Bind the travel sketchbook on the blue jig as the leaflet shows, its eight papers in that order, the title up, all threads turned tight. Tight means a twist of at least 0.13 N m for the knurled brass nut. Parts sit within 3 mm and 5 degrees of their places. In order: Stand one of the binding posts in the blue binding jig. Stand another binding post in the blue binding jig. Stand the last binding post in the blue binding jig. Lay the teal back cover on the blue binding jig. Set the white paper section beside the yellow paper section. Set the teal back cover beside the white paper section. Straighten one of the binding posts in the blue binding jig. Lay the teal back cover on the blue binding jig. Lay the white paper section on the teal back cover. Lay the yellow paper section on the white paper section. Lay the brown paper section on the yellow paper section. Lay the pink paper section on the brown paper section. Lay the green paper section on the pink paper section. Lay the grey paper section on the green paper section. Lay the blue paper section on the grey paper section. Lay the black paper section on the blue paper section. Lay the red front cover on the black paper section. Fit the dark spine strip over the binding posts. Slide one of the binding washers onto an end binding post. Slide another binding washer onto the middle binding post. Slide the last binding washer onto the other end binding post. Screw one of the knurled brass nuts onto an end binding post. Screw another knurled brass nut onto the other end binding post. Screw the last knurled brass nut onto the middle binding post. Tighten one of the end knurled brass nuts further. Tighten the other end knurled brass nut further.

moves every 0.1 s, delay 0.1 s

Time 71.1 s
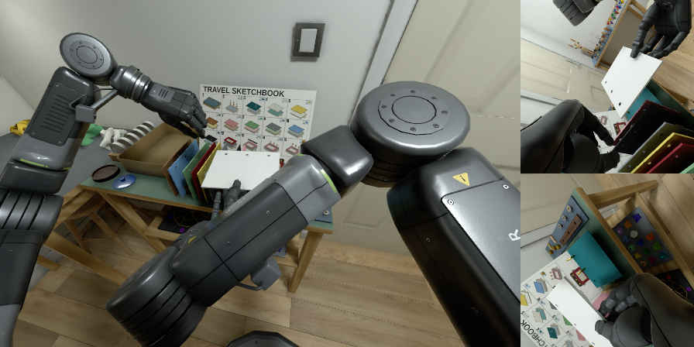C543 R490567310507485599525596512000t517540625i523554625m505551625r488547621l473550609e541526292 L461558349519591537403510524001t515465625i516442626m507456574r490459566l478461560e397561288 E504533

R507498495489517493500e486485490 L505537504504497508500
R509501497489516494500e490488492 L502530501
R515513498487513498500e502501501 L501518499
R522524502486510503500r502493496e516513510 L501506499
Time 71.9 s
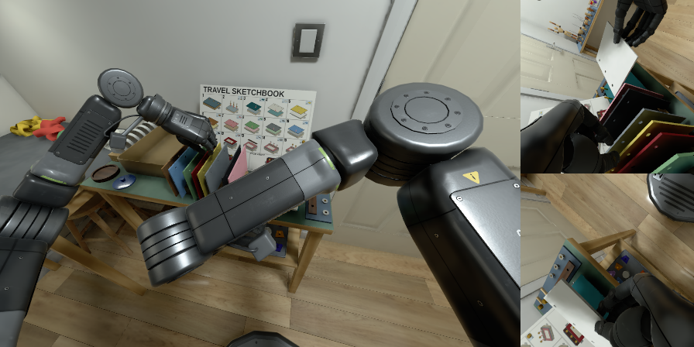C543 R502582310530516594522595477000t518539625i525553625m505551626r489548621l473550609e546526293 L462572351509591541402500521001t515465625i516442626m507456574r490459566l478461560e396566286 E504533

R510516502498496507500
hold
hold
hold
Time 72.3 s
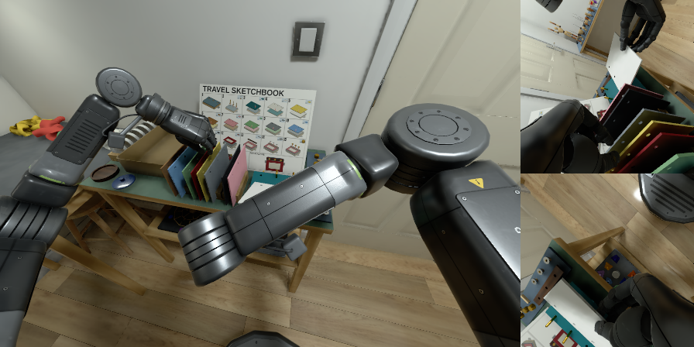C543 R505588311524521595515596475000t518539625i525553625m505551626r489548621l473550609e556533295 L462571350509591541402500521001t515465625i516442626m507456574r490459566l478461560e396566286 E504533

Rt494529486i494484493m500496498r500494496
R503499506503499501500e504494499
R505500519507495502500e510492498
R507501530510493503500e516493498
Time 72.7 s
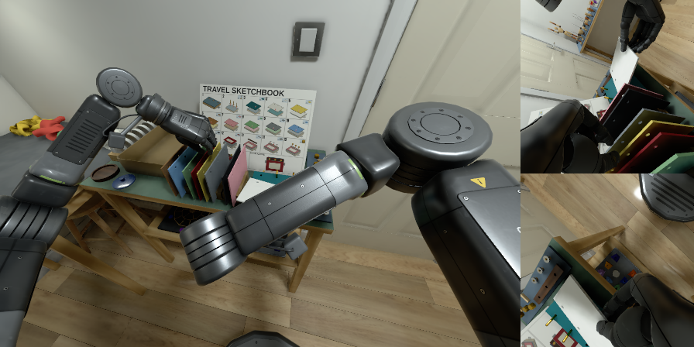C543 R506588313523519595515596477000t515541624i517555626m504551626r488545619l473550609e556533295 L462571350509591541402500521001t515465625i516442626m507456574r490459566l478461560e396566286 E504533

R507502535511492503500e519497499
R507502532509494502500
R506502527506496501500
R505501518502498501500
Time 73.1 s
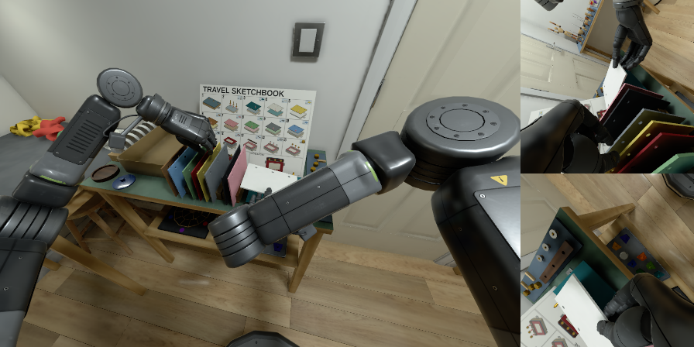C543 R508589326514508599513599490000t515541624i516555626m504551626r488545619l473550609e562531295 L462572351509591541402500521001t515465625i516442626m507456574r490459566l478461560e396566286 E504533

R503500508
R501500502
R500503499t497526487i503481491m500495497
R501506499
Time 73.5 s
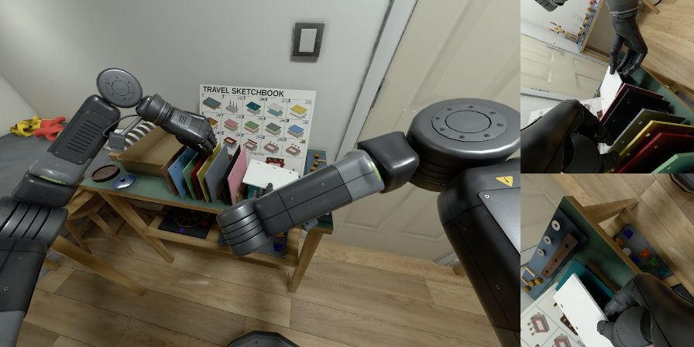C543 R508590329513507599513599491000t515541624i517555626m504551626r488545619l473550609e565532295 L462572351509591541402500521001t515465625i516442626m507456574r490459566l478461560e396566286 E504533

R501507499
R501506499t497529486i496486494 L501499499
Ri494489495m500496498
hold
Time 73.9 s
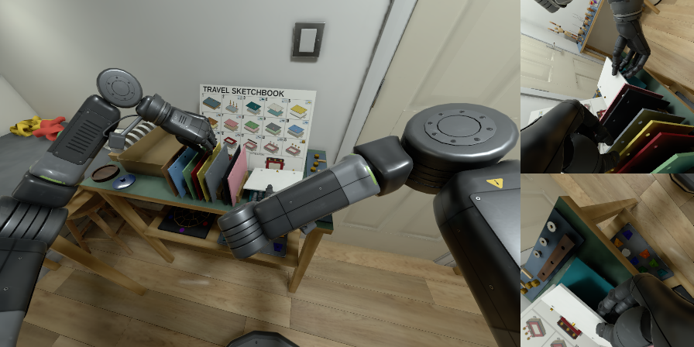C543 R508592329513507599513599491000t514538625i525552625m504551625r487548621l473550609e564533295 L462572351509591541402500521001t515465625i516442626m507456574r490459566l478461560e396566286 E504533

hold
Ri499485493r502493496
hold
hold
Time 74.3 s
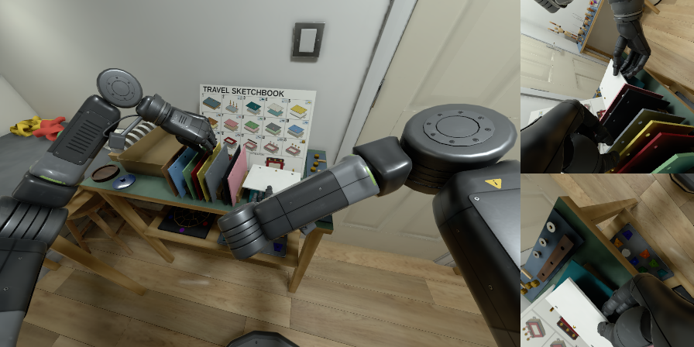C543 R508592329513507599513599491000t513540624i519554625m503552625r488547620l473550609e564533295 L462572351509591541402500521001t515465625i516442626m507456574r490459566l478461560e396566286 E504533

Rt500528487i501484493r501495497
hold
hold
hold
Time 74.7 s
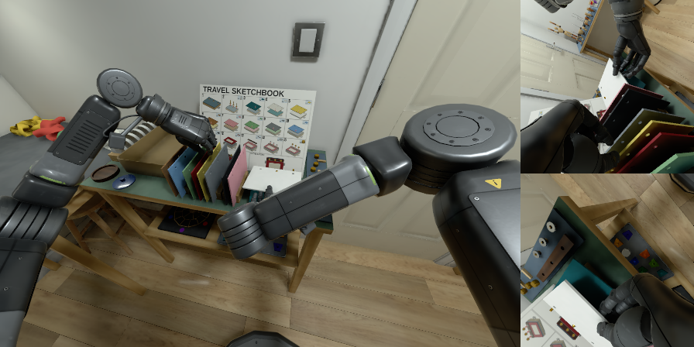C543 R508592329513507599513599491000t514539624i524553625m503552625r488549620l473550609e564533295 L462572351509591541402500521001t515465625i516442626m507456574r490459566l478461560e396566286 E504533

hold
hold
Rt501529487
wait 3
Rt501530486r502493496
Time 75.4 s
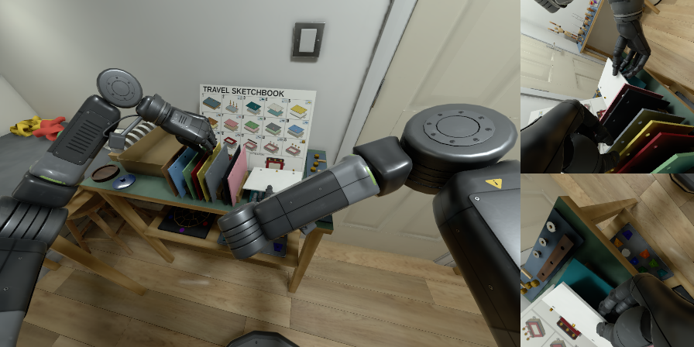C543 R508592329513507599513599491000t514539625i524552625m503552625r488549620l473550609e564533295 L462572350509591541402500521001t515465625i516442626m507456574r490459566l478461560e396566286 E504533

hold
hold
Rt501530486i495485493r500495497
hold
hold
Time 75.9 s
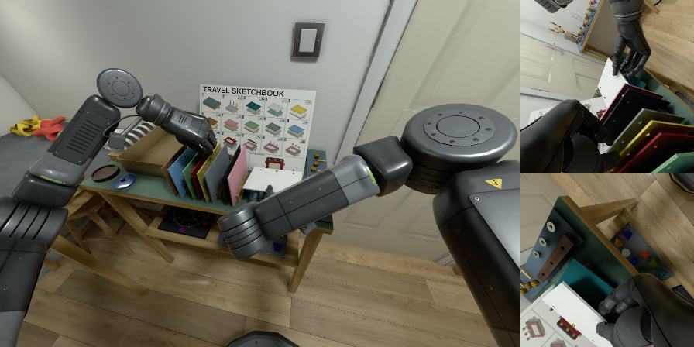C543 R508592329513507599513599491000t514539625i523553625m503552625r489549620l473550609e564533295 L462572351509591541402500521001t515465625i516442626m507456574r490459566l478461560e396566286 E504533

hold
Rt503528486i501484493r501495497
R501496499500500499500
R503492499498499498500
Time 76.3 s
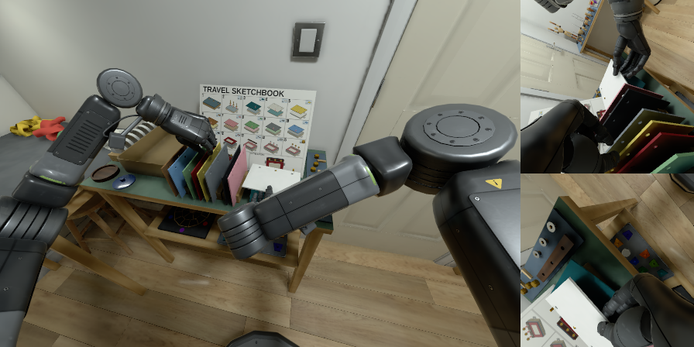C543 R508592329513507599513599491000t513540624i518554625m503552625r488548619l473550609e564533295 L462572351509591541402500521001t515465625i516442626m507456574r490459566l478461560e396566286 E504533

R504487499497498497500
R505485498496498497500t502526488m501494497
R503487493496499497500
R499492483i503482492r501498499
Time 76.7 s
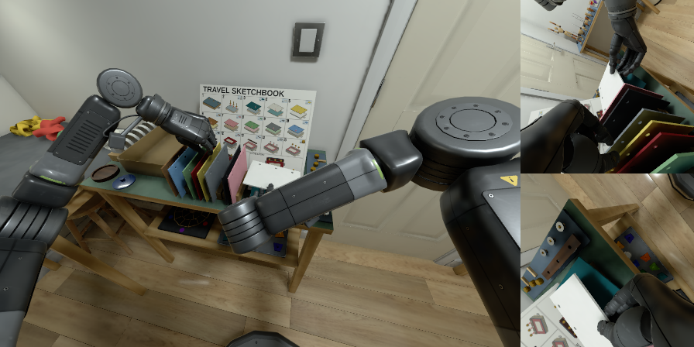C543 R509589329512510599516598488000t514541624i516555625m503552625r488547619l473550609e566531294 L462572350509591541402500521001t515465625i516442626m507456574r490459566l478461560e396566286 E504533

R496498473
R494500467
R494501468
R494500470i503482492r500499500
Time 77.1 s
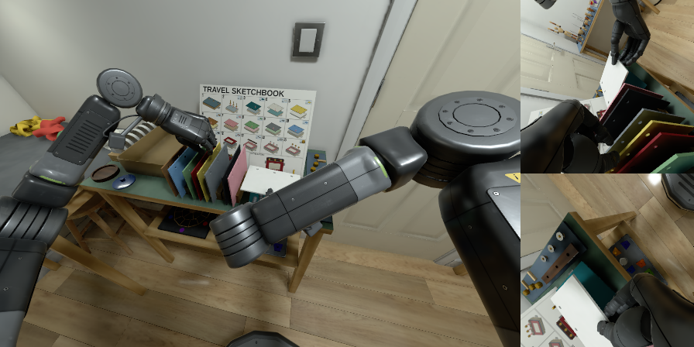C543 R508587321512512599518597486000t514541624i516555625m504551625r489547619l473550609e563529294 L462572350509591541402500521001t515465625i516442626m507456574r490459566l478461560e396566286 E504533

R496500477
hold
hold
R501499499
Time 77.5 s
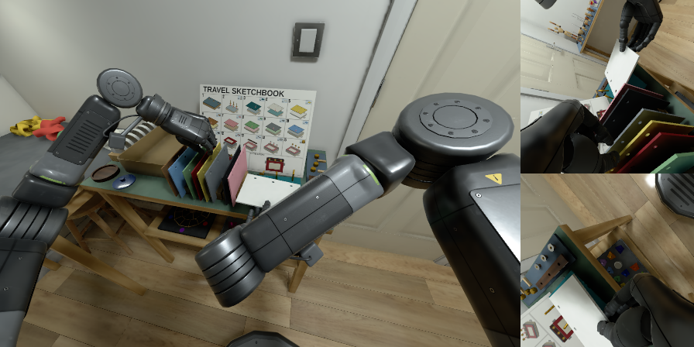C543 R506588312511512599518597486000t514541624i516555625m504552625r488547619l473550609e558530295 L462572351509591541402500521001t515465625i516442626m507456574r490459566l478461560e396566286 E504533

hold
R501499500500500499500
R503499510499500497500i503481492
R506498523498500494500
